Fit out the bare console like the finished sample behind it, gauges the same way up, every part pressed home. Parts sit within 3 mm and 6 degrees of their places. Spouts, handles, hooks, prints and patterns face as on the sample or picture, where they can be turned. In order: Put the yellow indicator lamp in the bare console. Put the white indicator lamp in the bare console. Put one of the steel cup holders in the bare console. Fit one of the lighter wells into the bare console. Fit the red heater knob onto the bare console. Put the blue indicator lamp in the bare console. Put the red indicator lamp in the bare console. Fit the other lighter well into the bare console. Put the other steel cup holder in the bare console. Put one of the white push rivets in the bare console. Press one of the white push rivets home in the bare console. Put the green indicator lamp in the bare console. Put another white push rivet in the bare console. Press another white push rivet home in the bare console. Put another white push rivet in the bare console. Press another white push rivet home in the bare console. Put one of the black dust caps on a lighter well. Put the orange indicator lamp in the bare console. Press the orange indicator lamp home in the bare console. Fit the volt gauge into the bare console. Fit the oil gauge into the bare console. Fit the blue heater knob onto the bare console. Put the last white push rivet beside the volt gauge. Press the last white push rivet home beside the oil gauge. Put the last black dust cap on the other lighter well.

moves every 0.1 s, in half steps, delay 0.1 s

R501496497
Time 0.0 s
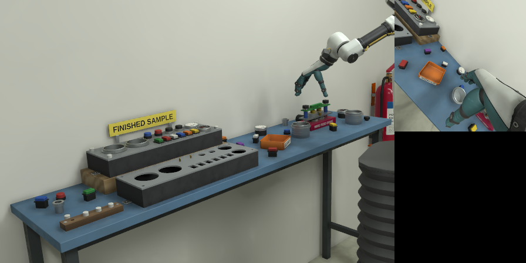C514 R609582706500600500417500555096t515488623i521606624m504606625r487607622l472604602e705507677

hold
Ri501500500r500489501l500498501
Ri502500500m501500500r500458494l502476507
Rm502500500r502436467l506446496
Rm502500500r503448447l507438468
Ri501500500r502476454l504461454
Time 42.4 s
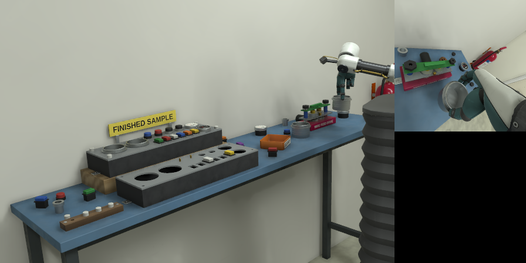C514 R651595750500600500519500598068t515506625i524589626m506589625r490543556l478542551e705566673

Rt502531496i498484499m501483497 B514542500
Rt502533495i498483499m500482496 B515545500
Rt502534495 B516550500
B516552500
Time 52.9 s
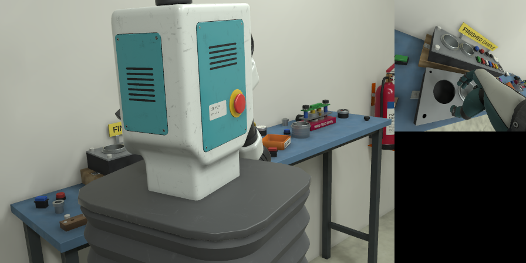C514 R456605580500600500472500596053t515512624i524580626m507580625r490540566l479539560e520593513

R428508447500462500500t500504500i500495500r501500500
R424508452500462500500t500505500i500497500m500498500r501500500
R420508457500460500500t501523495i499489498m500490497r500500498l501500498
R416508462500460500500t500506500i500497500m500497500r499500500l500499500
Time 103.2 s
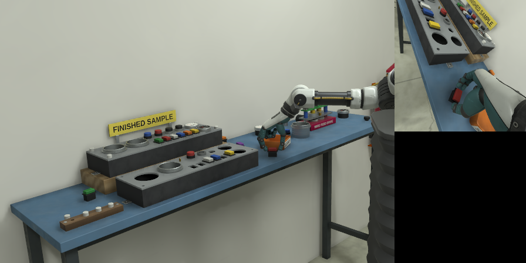C514 R564625668500600500402500521040t515519625i524574626m506575625r490540566l478540559e659572627

hold
R501496497t500507500i500493500m500494500
Rt500512500i500488500m500488500
Rt500506500i500494500m500494500
Rt501506498i500498499m500498499r500500499
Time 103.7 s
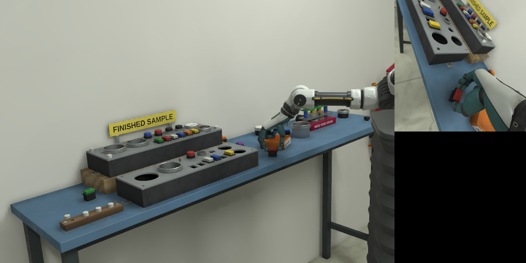C514 R564625668500600500402500521029t515524625i524568626m507568626r490540566l478540559e659572627

Rt502515496i499496498m499497498r500500497l501500498
Rt502522493i499491497m499492496
Ri499490497r500500497l501500497
Rt501520494i499488497m500489496r500500497
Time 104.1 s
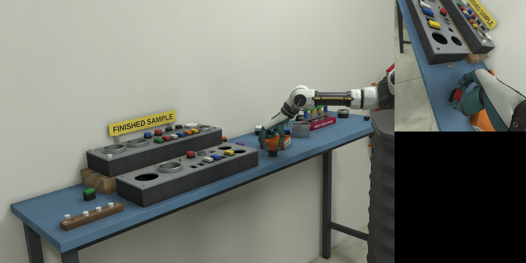C514 R564625668500600500402500521027t515527624i524569625m506569625r490540563l479540558e659572627

Rl501500498
Rr500500497l500500498
Rt502520494l500500498
R499494498
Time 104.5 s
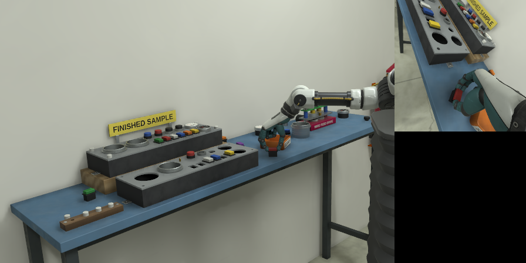C514 R564625668500600500402500521027t515527624i524568625m507569625r490540560l479540555e659572627

R499482498r500501497l500501498
R497464495
R489444486500502500500
R475430476500506500500r500501499l500501498
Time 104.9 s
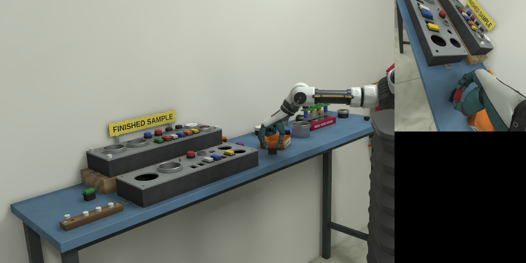C514 R563620667500600500402500522027t515527624i524568625m507569625r490541557l478541553e659570629

R456432462500512500500
R440442448499518498500
R428456437499522498500r499501499
R419468431500522500500
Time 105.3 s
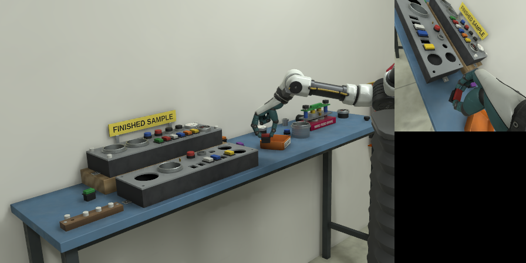C514 R553607659500600500405500532027t515527624i524568625m507569625r490541557l478541551e645578621

R418478429500524500500
R418484429500524500500
R418486429502524499500
R417486427502524499500
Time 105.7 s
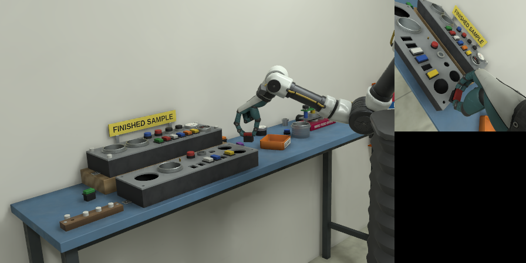C514 R534603643500600499413500549027t515527624i524568625m507569625r490542556l478541551e620585599

R419484426501524502500
R419484426501524502500
R417486427502524499500
R418488429502524499500
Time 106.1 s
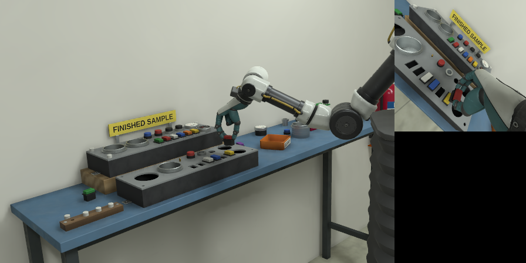C514 R516600627500600499423501564027t515527624i524568625m507569625r490542556l478541551e600579579

R421496430501524502500
R425506432501522502500
R444522446501516502500
R463534465500512500500
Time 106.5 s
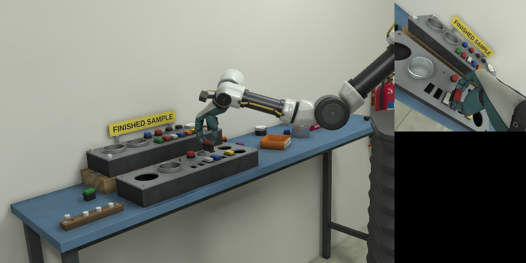C514 R498601612500600500435500576027t515527624i524568625m507569625r490542556l478541551e589568569

R484534482
R497522495
R503512498501500502500
hold
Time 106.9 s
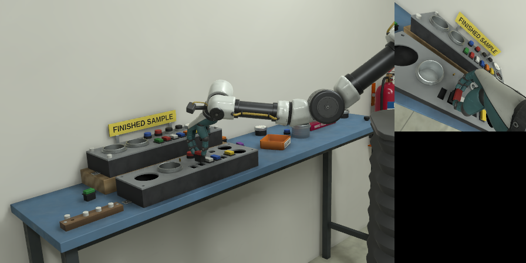C514 R495608609500600500438501579027t515527624i524568625m507569625r490542556l478541551e587567568

hold
Rt503520494r500501500
R501498497
R501502497500498500500
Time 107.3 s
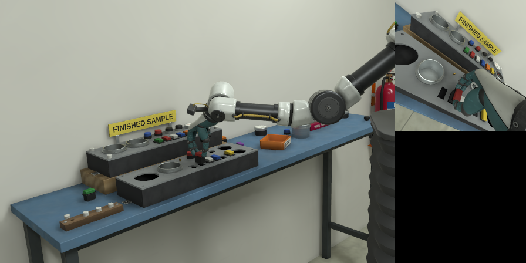C514 R495608609500600500438500579027t515527624i524568625m507569625r490542556l478541551e587567568

R503506498
R505514497500498500500
R503518498
R501518497
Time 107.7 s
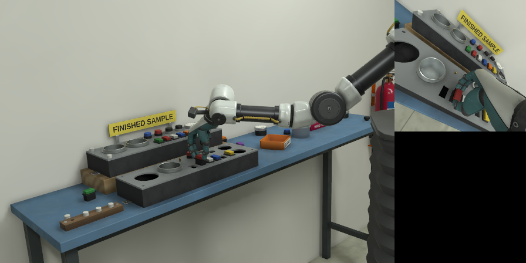C514 R495612609500600500437500578027t515527624i524568625m507569625r490543556l478541551e588568568

R501516497
R502506499
R503500498
hold
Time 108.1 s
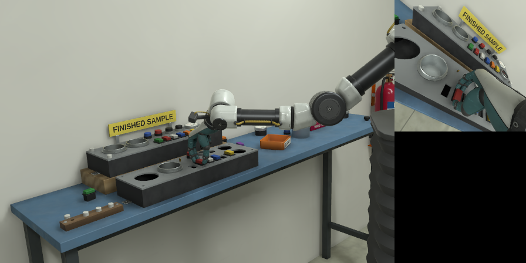C514 R495614609500600500437500578027t515527624i524568625m507569625r490543556l478541551e588568568

hold
R502504496t504531489i497483495m499484494
R502510496t506541481i497477492m499479491
R504516495t506542480
R504522495t506543479i497476491m499478490
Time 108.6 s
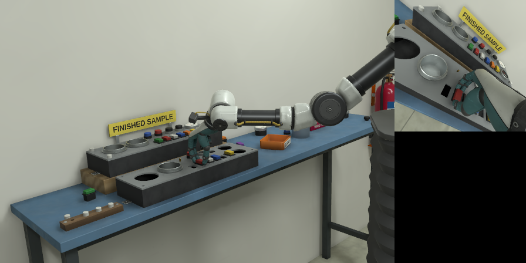C514 R495615609499600500437499578026t515527624i524567625m507569625r490543556l478541551e588568568

R504528495
R506532494
Rt505543479i497478492m499479491
hold
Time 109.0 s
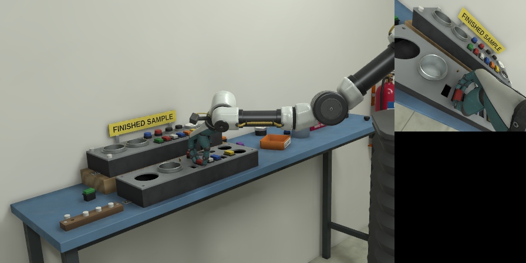C514 R495615609498600501437498578026t515527624i524567625m507569624r490543556l478541551e588568568

Rt505541480i497479492
hold
R504530495t505541481i497479493m499480492
R504522495
R502512496
R502504496
R502498496t503532488i497484495m499485495
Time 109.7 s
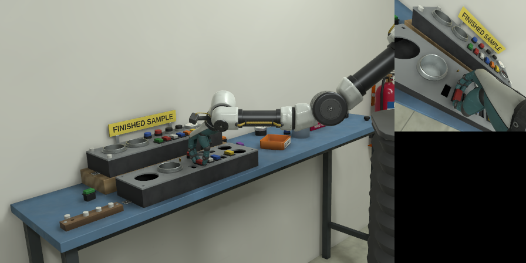C514 R495615609499600501437499578026t515527624i525567625m507569625r490543556l478541551e588568568

R502496496t501511497i499495498m500495498
Rt500499500i500501500m500501500
R502496496t500497500i501503500m500503500
Rt500495500i500505500m500505500
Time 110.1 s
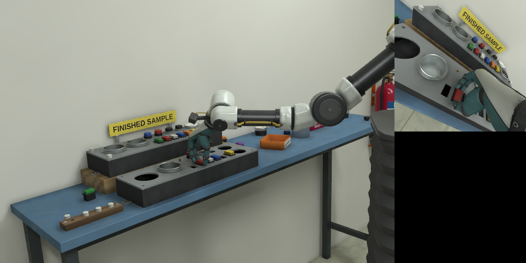C514 R495615609500600500437500578030t515525624i525569625m507570625r490543556l478541551e588568568

Rt500494500i500505500m500506500r500499502l500500503
Rt500496500i499504500m500504500r500498506l500499503
R501492497t500499500i499501500m500499500r500499504l501498506
R501480497r500499503l500499504
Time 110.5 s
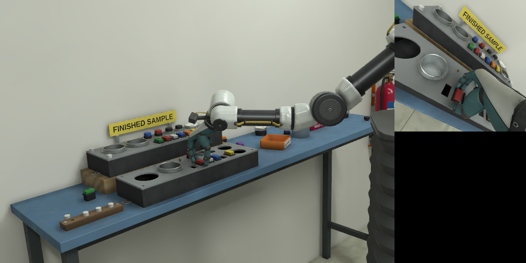C514 R495614609500600500437500578040t515520624i524574625m507575625r490541561l478540554e588568568

R502466499i500499500r500500502l500500503
R510456508500502500500l500500502
R522452519500506500500t500498500i500501500m500502500r500500502
R542464542500510500500r500500502
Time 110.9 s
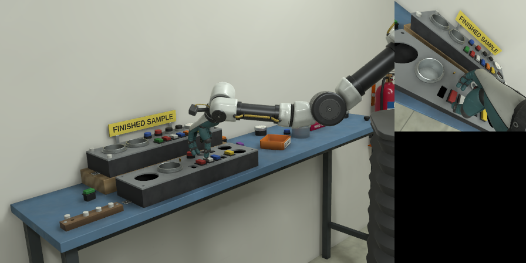C514 R497606611500600500439500579038t515520624i524573625m507573625r490541563l478540558e589569569

R560480564500514500500r500500502l501500501
R569494574500518500500r500500502
R571498576502518499500r500500502
R572502575502518499500l500499501
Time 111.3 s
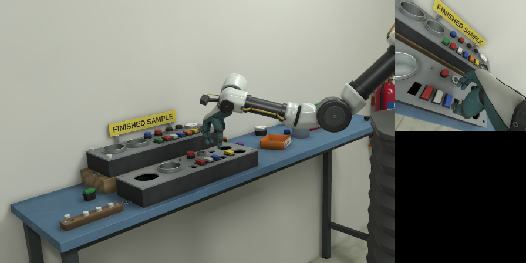C514 R511604627500600500449500586041t515519624i524574625m507575625r490541565l479540559e596576576

R572504575500518500500
R572506575500518500500
R572506575500518500500
R572506575501518497500
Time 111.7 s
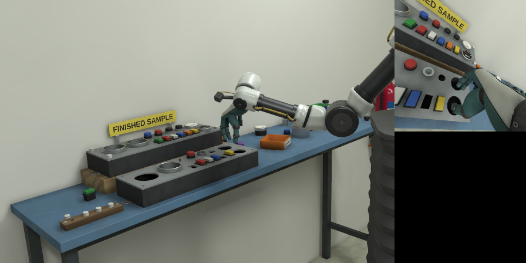C514 R527606644499600500461500592041t515519624i524574625m507575625r490541566l478539560e606581588

R567504571501518497500
R559502562500516500500
R549502549500512500500
R532500532500508500500
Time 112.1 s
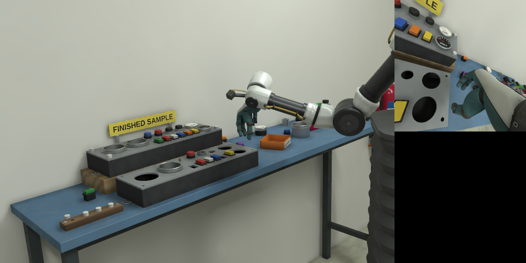C514 R540608659500600499472501596041t515519624i524574625m507575625r490541566l478539560e615583599

R519498519
R509498506502502499500
hold
hold
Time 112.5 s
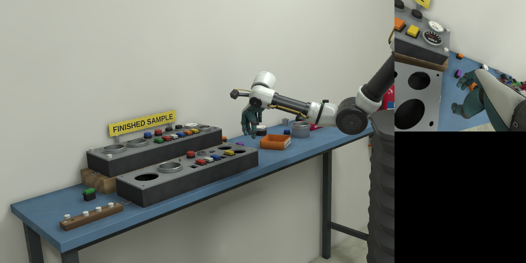C514 R542608661500600500474500597041t515519624i524574625m507575625r490541566l478539560e617582601

hold
B500498500
B501492500
B502484500
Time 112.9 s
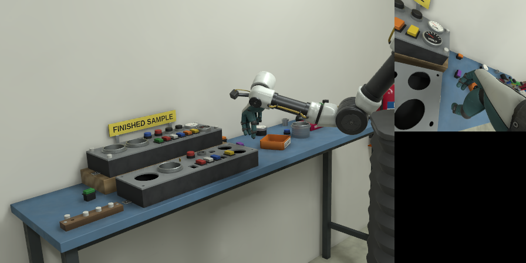C514 R542608662500600500474500597041t515519624i524574625m507575625r490541566l478539560e617582602

B504475500
B505467500
B506460500
B506454500
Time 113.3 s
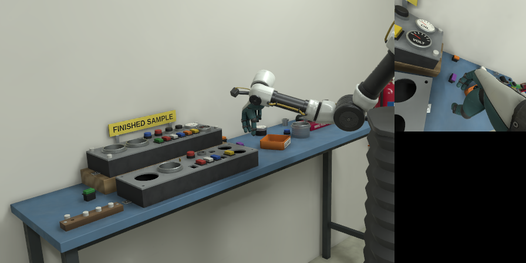C514 R544608676500600500474500597041t515519624i524574625m507575625r490541566l478539560e618582616

B507451501
B507448501
B507448500
B508447500
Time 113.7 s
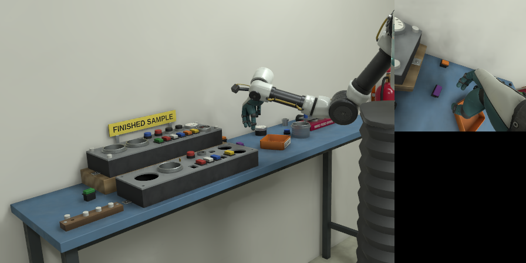C514 R546608699500600500474500597041t515519624i524574625m507575625r490541566l478539560e621582639

B508448500
B507451500
B506456500
B505460500
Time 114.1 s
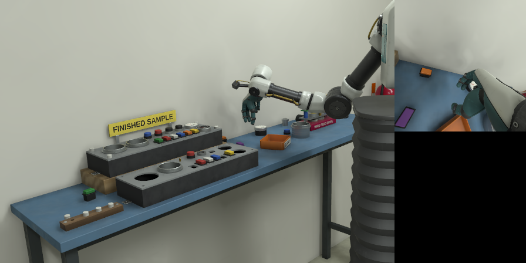C514 R548609722500600500474500597041t515519624i524574625m507575625r490541566l478539560e623582660

B504466500
B504474500
B503482500
B501491500
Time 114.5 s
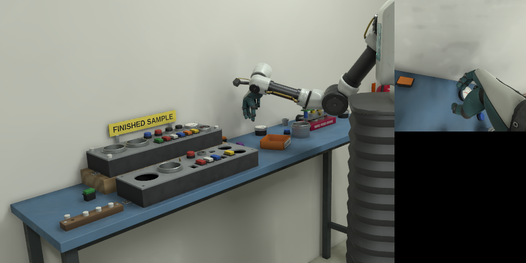C514 R550609734500600500474500597041t515519624i524574625m507575625r490541566l478539560e624583672

hold
hold
hold
hold
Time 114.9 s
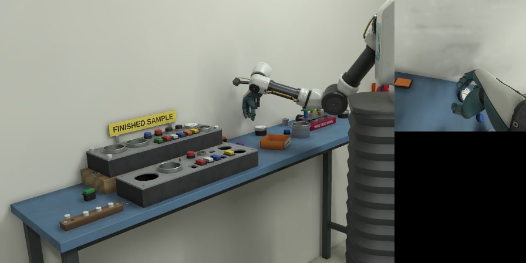C514 R550608733500600500474500597041t515519624i524574625m507575625r490541566l478539560e624583673

hold
hold
R502496499
hold
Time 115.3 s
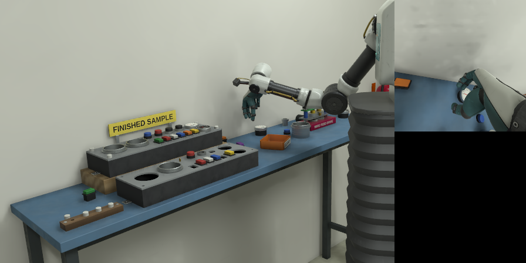C514 R550609734500600500474500597041t515519624i524574625m507575625r490541566l478539560e624582673

hold
hold
R513498508500502500500
R528498525500506500500
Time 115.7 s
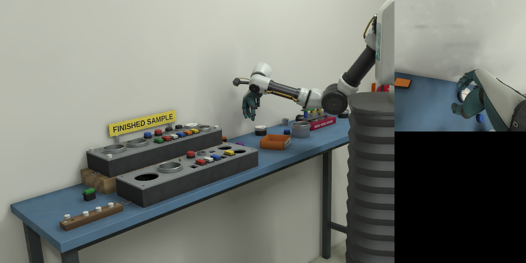C514 R550609735500600500475500597041t515519624i524574625m507575625r490541566l478539560e625582674

R548500545500512500500
R564502561501516502500
R574502571501518502500
R579502575500518500500
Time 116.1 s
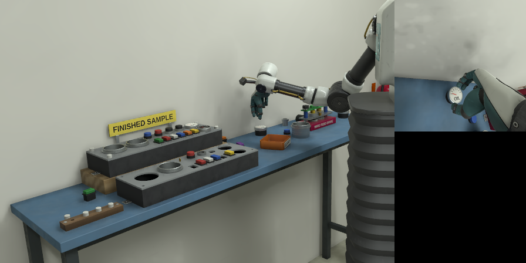C514 R563610748500600500485500599041t515519624i524574625m507575625r490541566l478539560e635581684

R579502575500520500500
R579502575500520500500
R578504573500518500500
R578504573500520500500
